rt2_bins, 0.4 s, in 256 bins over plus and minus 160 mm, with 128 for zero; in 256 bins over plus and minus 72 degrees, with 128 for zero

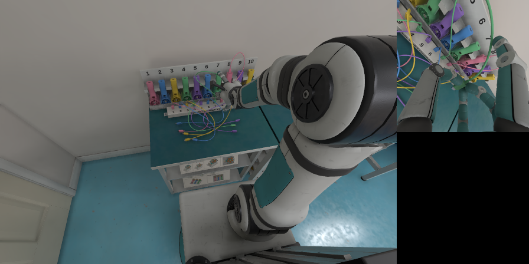R 593 -71 206, 80 -10 -59, -3 -99 12, 11, tips 0 -14 132, 89 -29 145, 8 10 132, -7 11 132, -89 -29 145. Base. Head -10 56. Camera 10 175 756, 55 -10 -83, -17 -99 0

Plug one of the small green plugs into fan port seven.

0 189 117 130 129 85 131 255 128 131 126 128 128 128 127 126 126 130 126 126 127 128 128 128 128 128 128 128
